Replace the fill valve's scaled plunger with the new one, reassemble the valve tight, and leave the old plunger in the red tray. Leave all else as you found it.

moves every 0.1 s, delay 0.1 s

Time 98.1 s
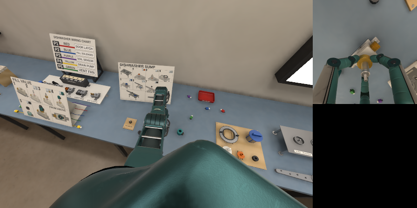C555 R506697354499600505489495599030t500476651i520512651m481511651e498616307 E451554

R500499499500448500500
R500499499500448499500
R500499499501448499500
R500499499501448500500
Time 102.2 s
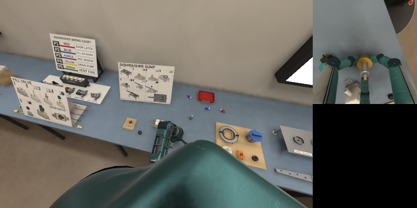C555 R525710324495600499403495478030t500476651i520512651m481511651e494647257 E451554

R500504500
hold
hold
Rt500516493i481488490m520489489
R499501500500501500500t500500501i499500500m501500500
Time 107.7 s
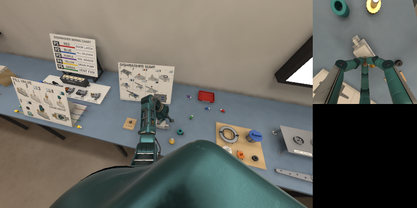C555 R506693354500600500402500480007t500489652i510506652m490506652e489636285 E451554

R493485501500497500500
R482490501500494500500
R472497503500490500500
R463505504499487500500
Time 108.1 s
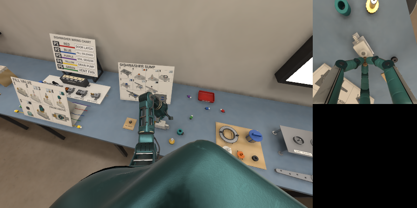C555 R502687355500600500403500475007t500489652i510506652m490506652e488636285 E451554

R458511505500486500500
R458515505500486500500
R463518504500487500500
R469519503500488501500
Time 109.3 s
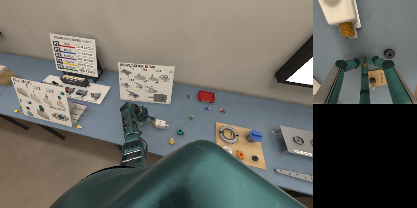C555 R474707358501600500418500443007t500489652i510506652m490506652e477634286 E451554

hold
hold
Rt500509496i488493493m513493492
Rt500504498i495497497m506497497
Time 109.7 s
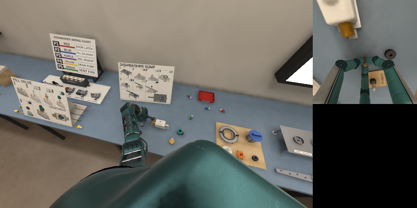C555 R474707358500600500418500443007t500489652i510506652m490506652e477634286 E451554

R500501500500501500500t500499500i501500500m499500500
R500501500500502500500
Rt500498500i501501500m499501500
R500499500500501500500t500498500i502501500m498501500
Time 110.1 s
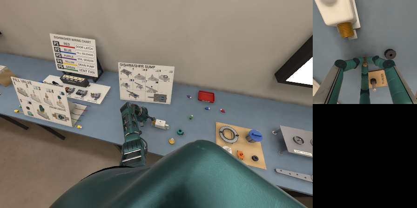C555 R474707358500600500417500444010t500487652i512507652m488507653e477634287 E451554

R500493500t500495500i504502500m496502500
R499487500t500494500i505503500m494503500
R497483500
R494482501500497500500t500497500
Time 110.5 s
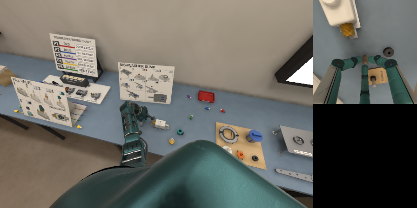C555 R474704358500600500417500445020t500482652i516509652m484509652e477634286 E451554

R483484504500492500500
R471489506499489500500
R464493508500487500500
R462497508500486500500
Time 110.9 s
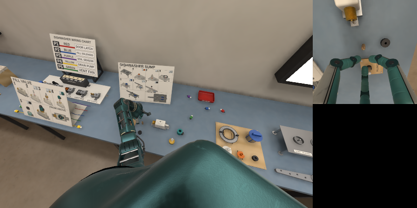C555 R464698360500600500424500435024t500480652i517510652m482510653e474634286 E451554

R467501507500487500500
R474503506500490500500
R484505503500494501500
R492506501
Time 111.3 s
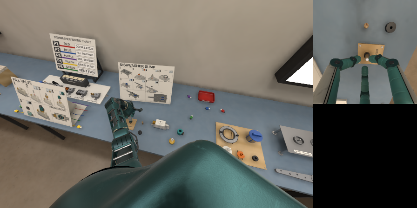C555 R452698363501600500436500423024t500480652i518510652m482510653e468629290 E451554

hold
hold
R500501500
hold
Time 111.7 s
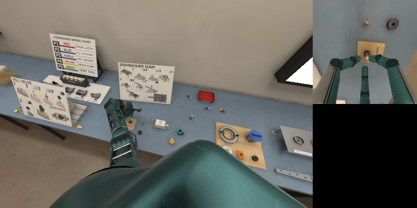C555 R450700363500600500437500422024t500480652i518510652m482510653e466628291 E451554

hold
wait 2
R501500498
R501501496
R501502495
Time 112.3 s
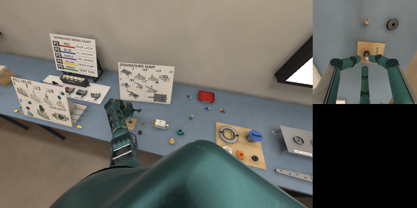C555 R451700362500600500437500422024t500480652i518510652m482510653e467629290 E451554

R501502496
R501505498
R500507499
R500510500
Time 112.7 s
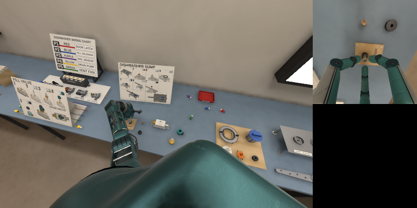C555 R451702361500600500437500422024t500480652i518510652m482510653e467630289 E451554

R500512500
R500510500
R500506501
hold
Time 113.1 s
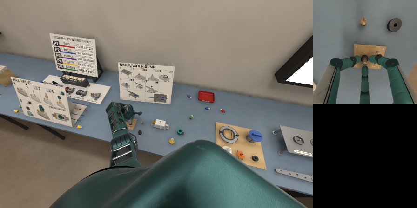C555 R451706361500600500437500422024t500480652i518510652m482510653e467629290 E451554

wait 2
R500500499t500505500i496498500m505497500
R500500499500501499500
Rt500505500i496498500m505497500
R500500500500502500500t500505500i496498500m505497500
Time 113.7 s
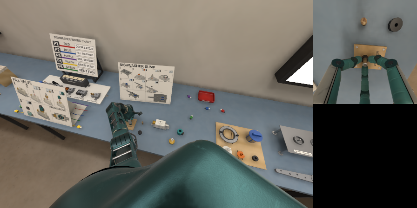C555 R451706361500600500437500423018t500483652i515509652m485509653e466628290 E451554

Rt500505500i496498500m505497500
R500500500500501500500t500505500i496497500m505497500
Rt500501500i499499500m502499499
Rt500505497i493496496m507496495
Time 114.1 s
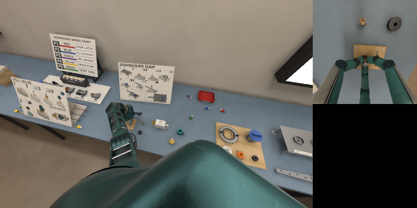C555 R451706361501600500435500424009t500488653i512507653m489506654e466628291 E451554

Rt500509494i488493492m513493491
Rt500512493i485491490m516491490
R500499500
R500494500
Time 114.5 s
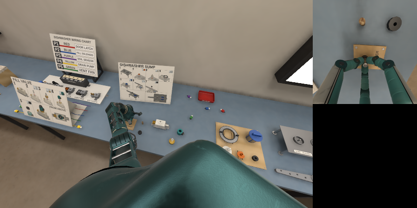C555 R451706361501600500435500424007t500489652i511506652m490506652e466628291 E451554

R501488500
R504481500500499500500
R509476499500498500500
R521475497
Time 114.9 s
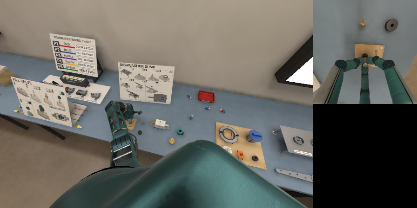C555 R452702361501600500435500424007t500489652i511506652m490506652e467630289 E451554

R534477495500499500500
R544481495
R548485495
R549488495
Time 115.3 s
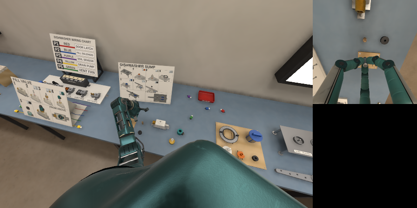C555 R465692359500600501437501423006t500489652i511506652m490506652e475636283 E451554

R549491494499501500500
R548494494499502500500
R547496494500502500500
R543498495
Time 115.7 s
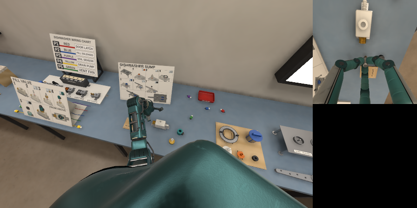C555 R486687357500600500436500423006t500489652i511506652m490506652e484639279 E451554

R538500496500502499500
R530503497
R522505497500502500500
R512507498
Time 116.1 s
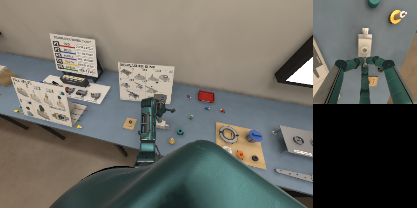C555 R503687355500600500434500425006t500489652i511506652m490506652e490641277 E451554

R504507500
hold
R500501500
hold
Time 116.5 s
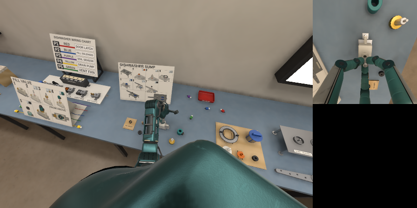C555 R506690354500600500433500426006t500489652i511506652m490506652e491641276 E451554

hold
R500502500
R501504500
R501505500
R500505500
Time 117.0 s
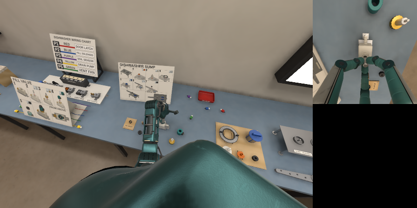C555 R506691355500600500433500426006t500489652i511506652m490506652e491641276 E451554

R500507500
R500508500
R500507499
R500505500
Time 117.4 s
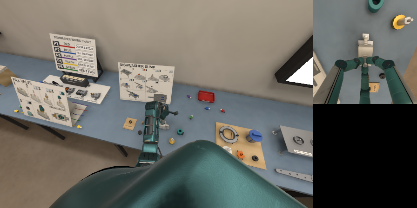C555 R506694355500600500433500426006t500489652i511506652m490506652e491641276 E451554

hold
Ri486491491m514492492
hold
hold
R500501500500501500500t500505497i493495496m507496496
